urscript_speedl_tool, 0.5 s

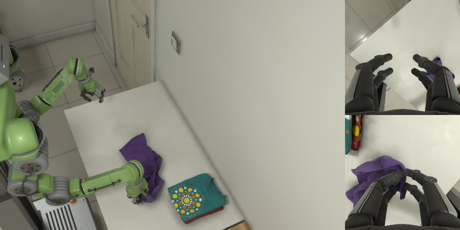R -77 1588 745, 9 99 5, -70 10 -71, 0, tips 18 0 146, 18 10 147, -18 8 148, -18 -7 148. L -319 1477 1229, 23 97 11, 94 -20 -27, 44, tips 18 30 146, 18 -30 147, -18 -30 147, -18 30 147. Base. Camera 1658, 4 79 61, 100 -5 0

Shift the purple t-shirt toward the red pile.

speedl(in_tool([0.003, 0.004, 0.003, -0.03, -0.01, 0.00]), a=5) # right
rq_move(203) # right
set_thumb([-0.001, -0.109, 0.041]) # right
set_index([0.000, 0.123, 0.061]) # right
set_middle([0.000, 0.126, 0.063]) # right
set_ring([0.000, -0.131, 0.065]) # right
speedl(in_tool([0.000, 0.000, 0.000, 0.00, 0.00, 0.00]), a=5) # left
rq_move(166) # left
set_thumb([0.000, 0.000, 0.000]) # left
set_index([0.000, 0.000, 0.000]) # left
set_middle([0.000, 0.000, 0.000]) # left
set_ring([0.000, 0.000, 0.000]) # left
set_base([0.000, 0.000, 0.000])
